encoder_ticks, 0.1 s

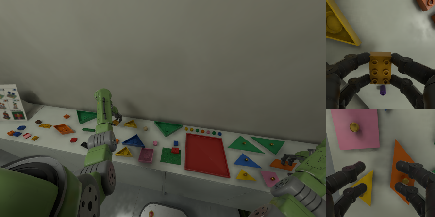R joints 50 30 35 39 132 132 80, 439 -629 79, 1 -1 -100, 100 3 1, 43, tips 18 -29 147, 18 30 147, -18 29 147, -18 -30 146. L joints 29 33 28 44 49 -133 -13, 573 471 72, 0 0 -100, -84 54 0, 25, tips 18 20 146, 18 -21 146, -18 -21 146, -18 20 146. Torso joints 742. Base. Camera 115 16 733, 71 13 -70, 18 -98 0
2622,2395,2447,2497,3551,3546,2954,43,18,-29,147,18,30,147,-18,29,147,-18,-30,146,2380,2426,2371,2546,2608,533,1903,25,18,20,146,18,-21,146,-18,-21,146,-18,20,146,742,0,0,2048

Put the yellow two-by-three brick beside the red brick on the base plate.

2623,2394,2448,2497,3550,3546,2954,43,18,-28,146,18,30,146,-18,29,147,-18,-30,146,2367,2381,2420,2562,2633,497,1952,10,18,-6,133,18,17,125,-18,16,125,-18,-16,126,742,0,0,2048
